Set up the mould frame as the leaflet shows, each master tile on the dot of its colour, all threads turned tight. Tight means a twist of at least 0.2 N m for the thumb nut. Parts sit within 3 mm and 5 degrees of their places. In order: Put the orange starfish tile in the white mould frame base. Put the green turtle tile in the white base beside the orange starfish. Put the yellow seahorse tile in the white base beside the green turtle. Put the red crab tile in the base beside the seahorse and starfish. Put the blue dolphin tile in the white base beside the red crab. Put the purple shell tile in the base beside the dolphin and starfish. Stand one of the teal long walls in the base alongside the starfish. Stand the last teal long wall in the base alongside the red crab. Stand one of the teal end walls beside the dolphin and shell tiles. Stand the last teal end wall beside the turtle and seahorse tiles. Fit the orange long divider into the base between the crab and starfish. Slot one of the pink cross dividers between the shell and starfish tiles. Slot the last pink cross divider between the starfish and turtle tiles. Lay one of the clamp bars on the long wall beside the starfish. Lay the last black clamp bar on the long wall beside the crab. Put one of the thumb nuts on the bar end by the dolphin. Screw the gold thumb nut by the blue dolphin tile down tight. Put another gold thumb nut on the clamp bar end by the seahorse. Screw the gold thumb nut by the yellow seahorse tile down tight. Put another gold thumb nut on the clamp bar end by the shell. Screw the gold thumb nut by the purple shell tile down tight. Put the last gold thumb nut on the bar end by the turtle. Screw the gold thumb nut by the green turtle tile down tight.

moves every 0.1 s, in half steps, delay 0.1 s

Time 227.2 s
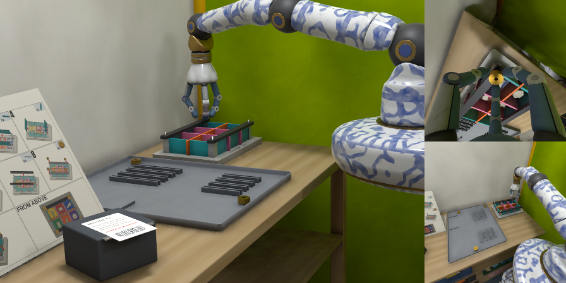C513 R492602751500600499593500463035t500475646i522513647m479514646e547529693

R496502500502394501500
R496504500501390503500i501500500
R496502498499390502500
R498502499500390500500
R497504501500390500500
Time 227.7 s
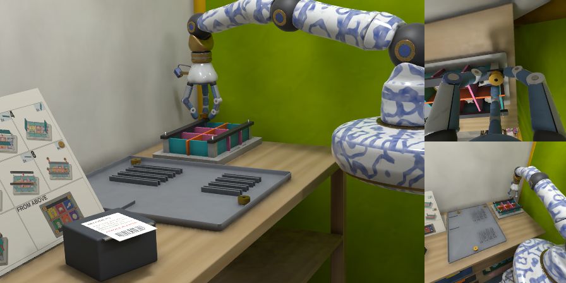C513 R492602751500600500588500548035t500475646i522513647m477513647e548529694

R496504498499390502500
R496504498499388502500
R498502499499390502500
R497502501500390500500
R497502501500390500500
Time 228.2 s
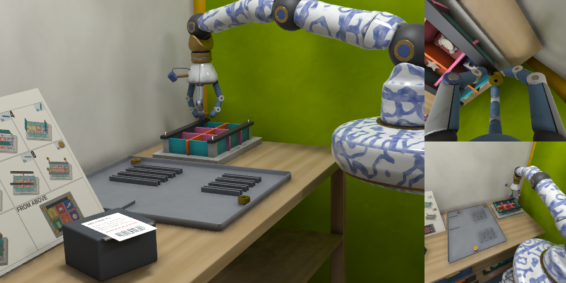C513 R492602751500600499508501600036t500474646i523513647m478513647e549528695

R496504500499390502500
R496504498499390502500
R498504499500390500500
R498502499500390500500
R497502501499390502500
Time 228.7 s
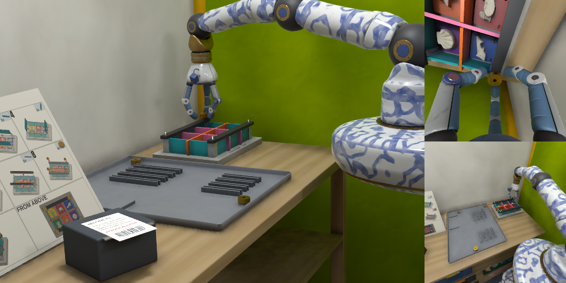C513 R492602751500600500421500561036t500474646i523513647m478513647e550529697

R496504500499390502500
R496504500502390501500
R498504499502390501500
R498502499500390500500
R496502500499390502500
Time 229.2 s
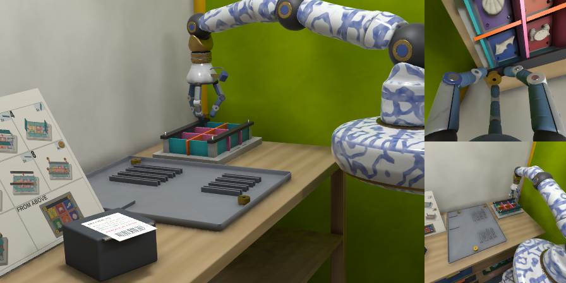C513 R492602751500600500405500468036t500474646i523513647m478513647e552528698

R496504500499390502500
R497502501500390500500
R498502499500390500500
R496504498500388500500
R496502500501390503500
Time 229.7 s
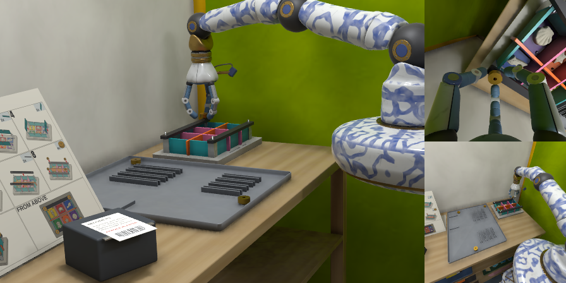C513 R492602751500600499475499403036t500474646i523513647m478513647e553529699

R497502501501398503500
R497502501500434500500
hold
R496504498500496500500
hold
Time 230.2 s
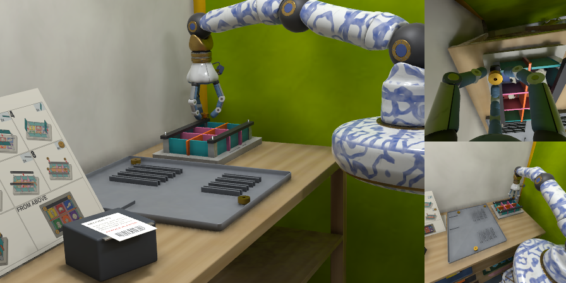C513 R492602751500600499543499410036t500474646i523513647m478513647e553530700

hold
R496504500t500502501i497499500m503498500
Rt500504501i496497500m505497500
Rt500505500i496497500m505497500
Rt500506500i495497500m505497500
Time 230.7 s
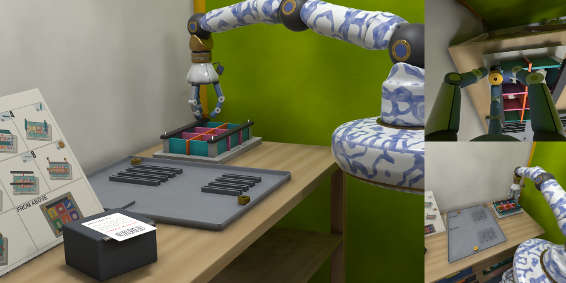C513 R492602751500600499543499410031t500476647i521512647m480511647e554529700

Rt500506500i495498500m505497500
Rt500501500i499500500m505497500
Rt500503498i496498498m505498498
Rt500507496i492495495m508496495
R497504501501508498500i491495496m508496495
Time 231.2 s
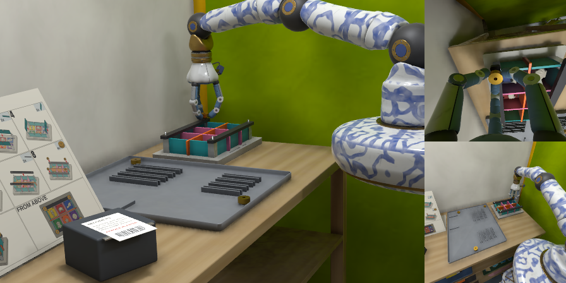C513 R492602751500600499543500410023t500480647i518510647m484509648e554529700

R497502501501544498500
R498502499501584498500
R498502499500604500500i491495496m508494496
R498502499500610500500t500508497i490495495m509493495
R496502498501612498500i489495495m510493495
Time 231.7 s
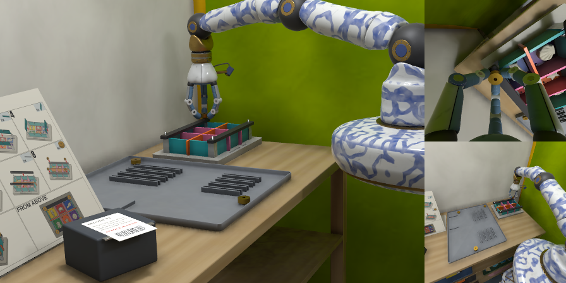C513 R492602751500600500485500401022t500481646i518509646m485510647e553529699

R496502498499612497500t500509496i488495495m510492494
R496502498498610499500
R496502498500610500500i489496495
R496502498501610498500m510493495
R496502498499610497500
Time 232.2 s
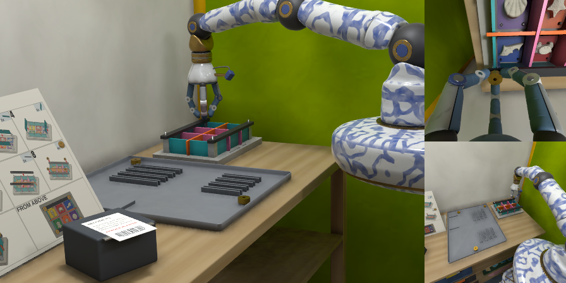C513 R492602752500600500409500459021t500481646i517509646m485509646e552528698

R496502498499610497500
R496502498501610498500
R496502498501612498500
R497502497500610500500
R495502497500610500500
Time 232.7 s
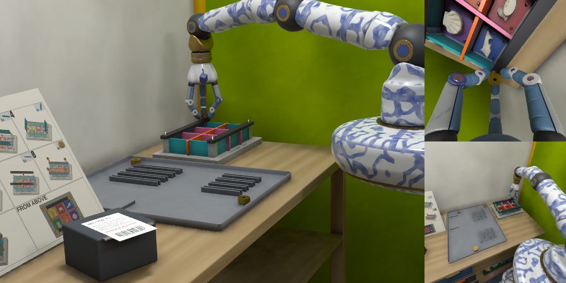C513 R492602752500600500416500554021t500481646i517509646m484509647e550529697

R495502497500610500500
R495502497501610498500
R495502497499610497500m511492494
R495502497498610499500
R496502498500610500500
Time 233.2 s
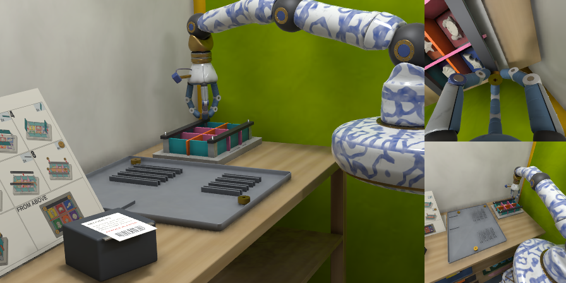C513 R492602752501600499498501600021t500482646i516510646m484509647e549529695

R496502498501612498500
R495502497501612498500
R495502497501610498500
R496502498501610498500
R496502500501610498500m511490493
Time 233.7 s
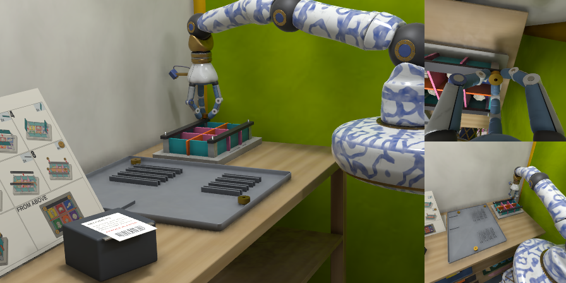C513 R492602752500600500583500557021t500482646i517510646m484510647e548529694

R496502498501612498500
R496502498501612498500
R496502498500604500500
R496502498500566500500
hold
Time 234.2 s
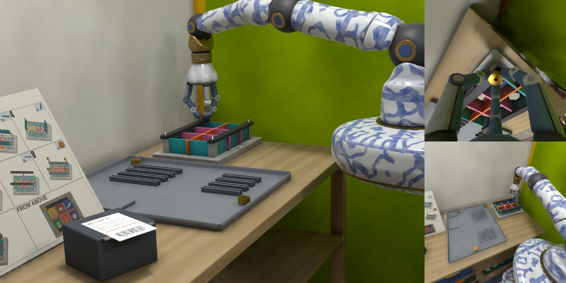C513 R492602752500600500594500466021t500482646i518509646m485509646e547529692

hold
Rt500508497i488496495m509490494
Rt500506498i491497497m507493496
Rt500502499i497499499m503498499
Rt500500499i501500500m500501500
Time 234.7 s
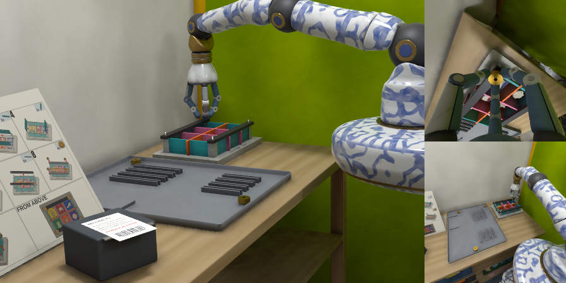C513 R492602752500600500592500462023t500481646i518510647m484510647e547529692

Rt500499500m499501500
Rt500498500i501501500m498501500
Rt500498500i501501500m498501500
Rt500495500i503503500m495502500
Ri503503499m495502500
Ri502502500
hold
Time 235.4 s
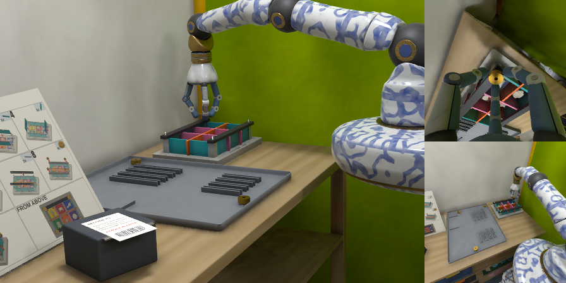C513 R492602751500600500592500462034t500475646i522513646m479512647e547529692

R497502501500494500500
R497502501500458500500
R497504501500416500500
R497504501500394500500
R497502501499390502500
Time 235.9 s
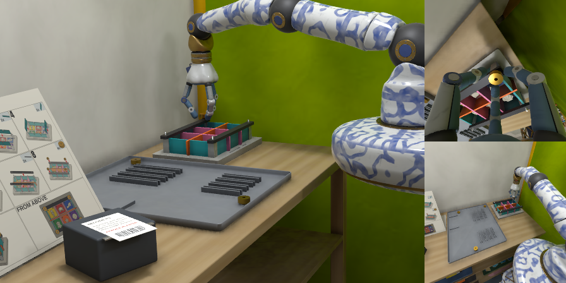C513 R492602752500600500600500501035t500475646i523513647m478513647e547529693

R496502500499390502500
R496502498499390502500
R496504498500390500500
R497502501501390503500
R497504501499388502500
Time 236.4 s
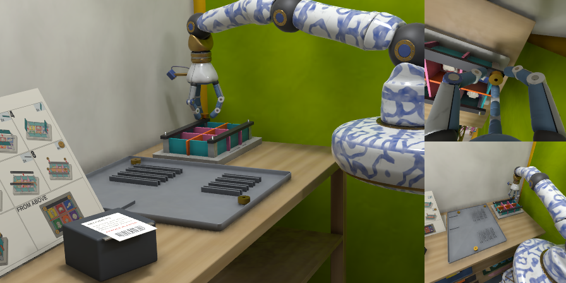C513 R492602751500600500555500584035t500475646i523513647m478513647e548529694

R498502499500390500500
R496504498500390500500
R498502499499390502500
R497502501499390502500
R497502501499390502500
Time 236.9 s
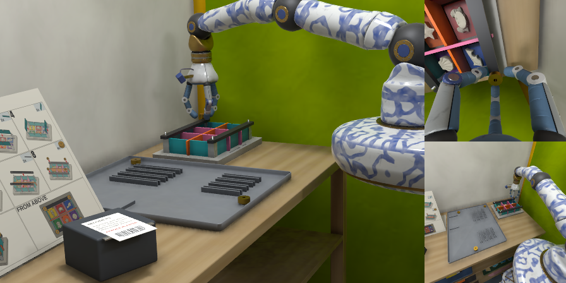C513 R492602752500600499460501592035t500475646i523513647m478513647e550528696

R496504500500388500500
R497504501500390500500
R496504498500390500500
R496502498499390502500
R496502498499390502500
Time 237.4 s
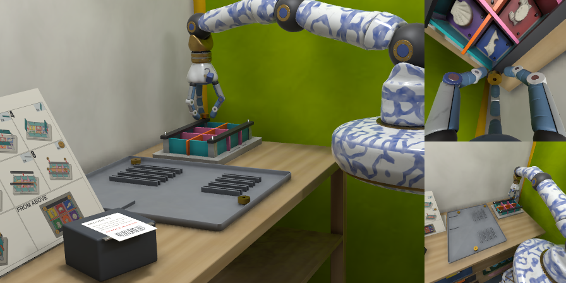C513 R492602751500600500401500516035t500475646i523513647m478513647e551529697

R497504501501392503500
R497504501502390501500
R497502501500388500500
R496502500500390500500
R496504498500390500500
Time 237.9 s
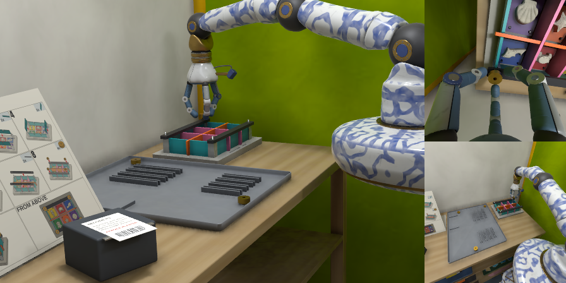C513 R492602752500600500432500426035t500475646i523513647m478513647e552529698

R498502499499390502500
R498504499499390502500
R497504501501390503500
R496502500502396501500
R497502501500432500500
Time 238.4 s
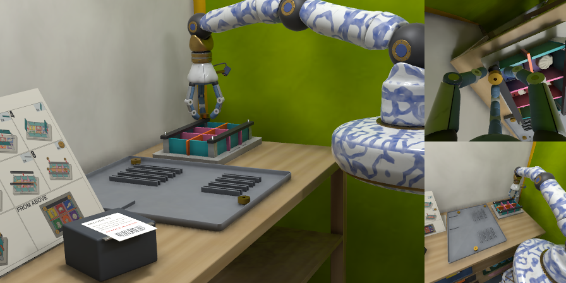C513 R492602751500600500524500403035t500475646i523513647m478513647e553529700

hold
R496502500500496500500
hold
Rt500502500i497498500m502498500
Rt500505500i495497500m504497500
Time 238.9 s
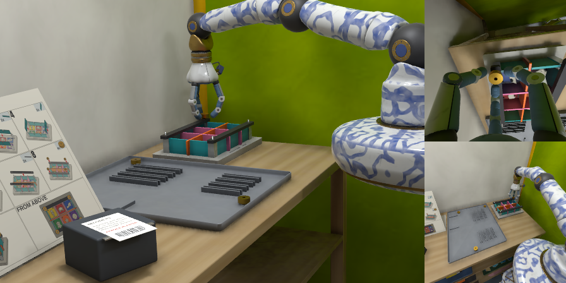C513 R492602751500600500543500410035t500475646i523513647m478513647e553530700

R498504499m504498500
Rt500505500i495497500m505498500
Rt500505500i495497500m505498500
Rt500505500i495497500m505497500
Rt500502499i497498498m502498498
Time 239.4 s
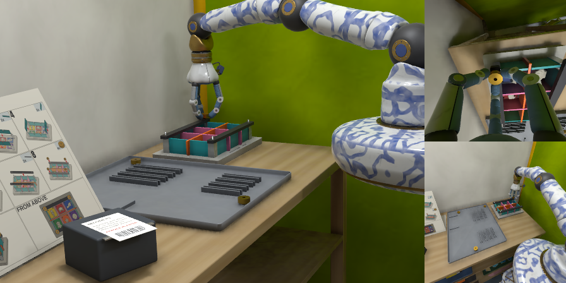C513 R492602751500600500543500410023t500481647i517510648m483510647e554529700

Rt500505497i492496495m506496496
Rt500508496i488494494m510494494
Rt500509496i488493494m511494494
R496502500500508500500m511494495
R496502500500544500500
R496502500501584498500
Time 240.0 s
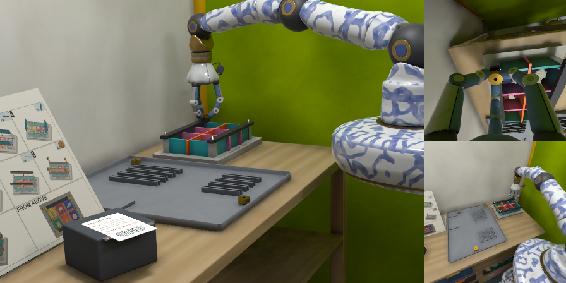C513 R492602751500600499541500409021t500482646i517509647m484510646e553529700

R496502498501606498500i488494494m510493495
R496502498501610498500
R496502498500612500500
R496502500498610499500
R496502500499610497500
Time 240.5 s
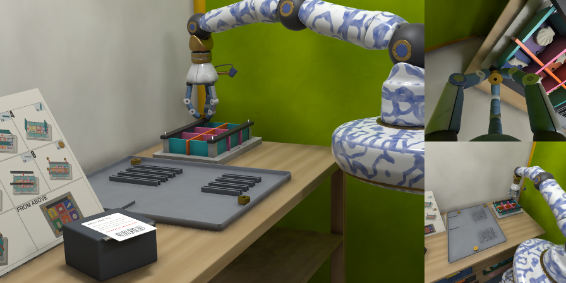C513 R492602751500600500456500410021t500481646i517509647m485509646e553528699

R496502500499612497500
R496502498501610498500
R496502498501610498500
R496502498501610498500
R496502498500610500500
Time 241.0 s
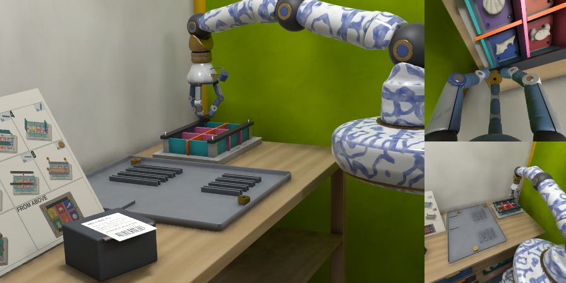C513 R492602752500600500401500487021t500481647i517509646m484509646e551529697

R496502498500610500500
R496502498499610497500
R496502498499610497500
R496502498501610498500
R496502498501610498500
